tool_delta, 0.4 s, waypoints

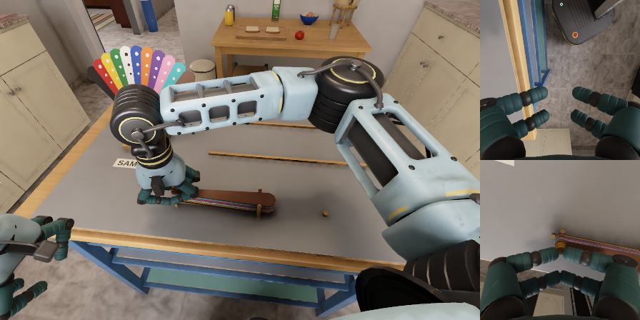R -144 405 259, -1 100 2, 99 0 15, 4, tips 19 -9 107, 19 11 106, -19 6 107, -19 -6 107. L -304 373 101, 0 100 0, -11 0 -99, 28, tips 19 22 109, 19 -22 108, -19 -22 109, -19 23 109. Head -24 48. Camera 460, 0 74 68, 100 0 0

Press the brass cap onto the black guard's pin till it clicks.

R499501517500498500496t500506498i500490496m500494495r500506495 L500499500500500500501t500500500i500500500m500500500r500500500
